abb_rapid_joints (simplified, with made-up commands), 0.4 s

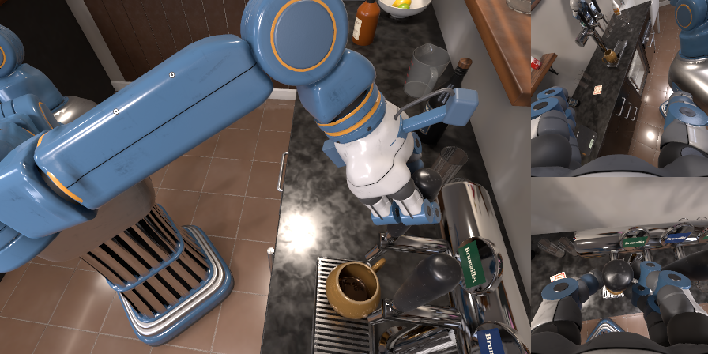R joints 94 47 105 74 84 -77 -50, 403 -693 1420, 37 -52 -77, -81 -58 0, 24, tips 0 -28 115, 15 21 117, -16 16 117. L joints -9 7 -5 97 38 82 -36, 390 63 1504, -10 -84 -54, -85 35 -38, 115, tips 0 72 116, 15 -71 117, -15 -71 117. Torso joints 409. Camera 177 -756 1715, 30 50 -81, 80 -59 -6
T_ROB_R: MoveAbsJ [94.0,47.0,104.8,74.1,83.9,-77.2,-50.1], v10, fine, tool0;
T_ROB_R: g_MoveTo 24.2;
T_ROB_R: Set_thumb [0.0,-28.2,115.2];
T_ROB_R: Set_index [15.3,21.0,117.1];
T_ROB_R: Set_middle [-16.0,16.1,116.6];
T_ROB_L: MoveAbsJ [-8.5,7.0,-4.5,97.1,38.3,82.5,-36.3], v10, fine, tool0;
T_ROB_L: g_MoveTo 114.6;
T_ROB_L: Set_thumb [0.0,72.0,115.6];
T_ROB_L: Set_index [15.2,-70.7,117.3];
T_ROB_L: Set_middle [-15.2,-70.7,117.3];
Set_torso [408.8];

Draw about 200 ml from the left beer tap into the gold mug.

T_ROB_R: MoveAbsJ [103.5,48.9,110.1,88.2,77.2,-70.9,-40.7], v150, fine, tool0;
T_ROB_R: g_MoveTo 9.2;
T_ROB_R: Set_thumb [0.0,-21.5,112.7];
T_ROB_R: Set_index [15.2,15.2,114.4];
T_ROB_R: Set_middle [-14.7,11.1,113.9];
T_ROB_L: MoveAbsJ [-8.5,6.9,-4.6,97.1,38.3,82.5,-36.4], v10, fine, tool0;
